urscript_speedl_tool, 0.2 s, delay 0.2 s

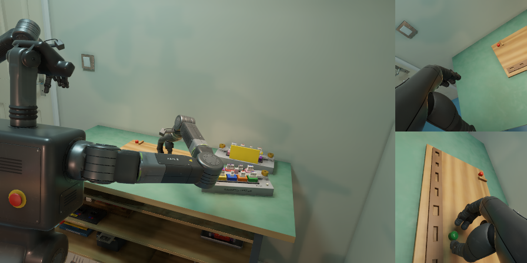R -107 550 1133, 0 100 0, -69 0 73, 27, tips 15 26 124, 23 67 125, 6 68 125, -10 40 66, -21 39 60. L -530 237 1027, 0 100 0, -14 0 -99, 96, tips 15 12 123, 21 -106 124, 4 -106 125, -13 -107 122, -28 -104 102. Base. Camera 598, 3 34 94, 100 -9 0

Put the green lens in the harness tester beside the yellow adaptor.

speedl(in_tool([-0.009, 0.002, 0.047, 0.00, 0.00, 0.00]), a=5) # right
rq_move(184) # right
set_thumb([0.000, 0.000, 0.000]) # right
set_index([0.000, 0.000, 0.000]) # right
set_middle([0.000, 0.000, 0.000]) # right
set_ring([0.000, 0.000, 0.000]) # right
set_little([0.000, 0.000, 0.000]) # right
speedl(in_tool([0.000, 0.000, 0.000, 0.00, 0.00, 0.00]), a=5) # left
rq_move(0) # left
set_thumb([0.000, 0.000, 0.000]) # left
set_index([0.000, 0.000, 0.000]) # left
set_middle([0.000, 0.000, 0.000]) # left
set_ring([0.000, 0.000, 0.000]) # left
set_little([0.000, 0.000, 0.000]) # left
set_base([0.000, 0.000, 0.00])
